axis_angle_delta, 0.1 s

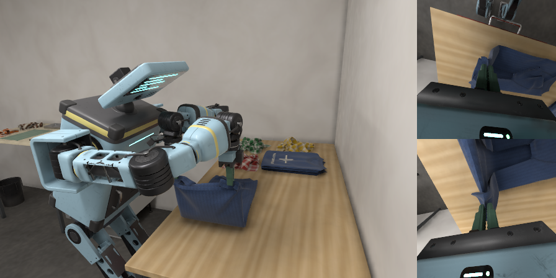R 514 -29 1046, 0 1 -100, 0 100 1, 5. L 301 -22 1044, 1 0 -100, -1 100 0, 2. Base. Camera 729 -823 1448, -33 90 -29, 94 33 -5

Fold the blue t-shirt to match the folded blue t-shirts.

right position: 0.0 0.1 0.0; rotation: -0.96 -0.05 -0.27 0.1; gripper: 0.3
left position: 0.0 0.1 0.0; rotation: -0.99 0.16 -0.01 0.1; gripper: 0.0
base: 0.1 1.4 0.0
